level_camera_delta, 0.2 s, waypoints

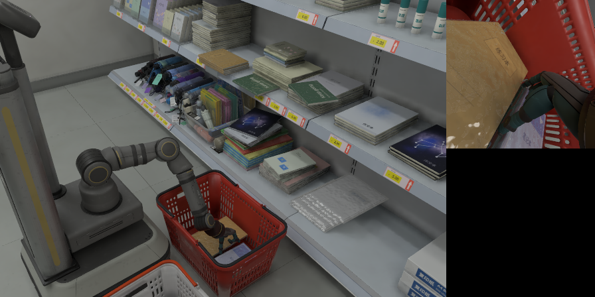R 26 1291 1182, 14 98 -15, 78 -1 62, 61, tips 13 -10 103, 13 89 104, 5 37 62. Base. Camera 1378, 0 56 83, 100 0 0

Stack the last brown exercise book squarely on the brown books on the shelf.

R489503515500500500499t500500500i500500500m500500500 B500500500
